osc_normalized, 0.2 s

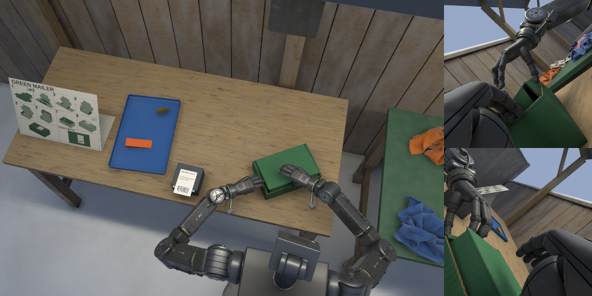R 562 15 924, 32 45 -83, 28 80 54, 75, tips 13 -5 104, 18 82 105, 3 83 105, -11 83 102, -23 82 89. L 511 135 871, 39 -54 -74, -38 64 -67, 44, tips 12 -11 104, 18 -67 105, 3 -69 105, -11 -68 103, -23 -70 92. Base. Camera -125 116 2594, 42 11 -90, 20 -98 -2

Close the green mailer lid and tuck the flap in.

[0.030, 0.019, 0.123, -0.027, 0.051, -0.007, -0.79, -0.005, 0.006, -0.002, 0.000, 0.000, 0.000, 0.000, 0.000, 0.000, 0.000, 0.000, 0.000, 0.000, 0.000, 0.000, 0.000, 0.000, 0.000, 0.000, 0.000, 0.000, 0.27, 0.000, 0.000, 0.000, 0.000, 0.000, 0.000, 0.000, 0.008, -0.003, 0.000, 0.000, 0.000, 0.000, 0.000, 0.000, 0.000, 0.000, 0.000]
